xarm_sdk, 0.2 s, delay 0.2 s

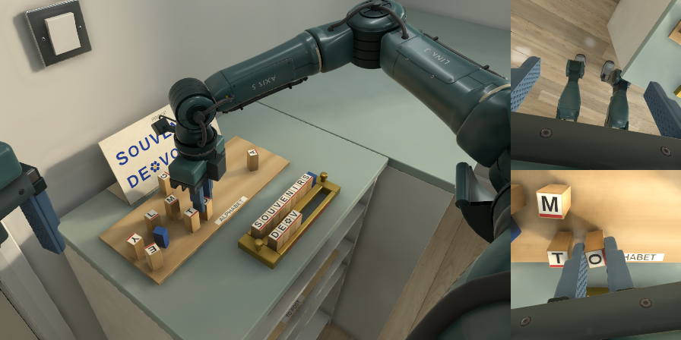R 493 -257 51, -1 -1 -100, -1 -100 1, 19. L 471 94 283, 0 0 -100, 0 -100 0, 110. Base. Camera 226 162 558, 27 -70 -66, -92 -39 3
right.set_servo_cartesian([492.7, -256.8, 51.2, 179.7, 0.6, -0.4])
right.set_gripper_position(148)
left.set_servo_cartesian([471.2, 94.1, 283.5, 180.0, 0.0, 0.0])
left.set_gripper_position(850)
base.move(0.0, 0.0, 0.0)

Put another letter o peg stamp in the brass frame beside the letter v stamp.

right.set_servo_cartesian([492.6, -257.0, 93.4, 180.2, 0.4, -5.3])
right.set_gripper_position(117)
